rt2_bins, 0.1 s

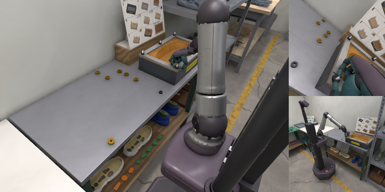R 376 -374 929, 0 0 -100, 100 0 0, 8, tips 18 31 107, 18 62 108, 7 45 64, -10 41 58, -22 41 52. Base. Camera -1 533 1509, 41 -65 -64, -81 -58 7

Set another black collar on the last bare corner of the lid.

0 128 128 129 128 128 128 240 128 128 129 127 131 130 128 128 128 128 128 128 128 128 128 128 128 128
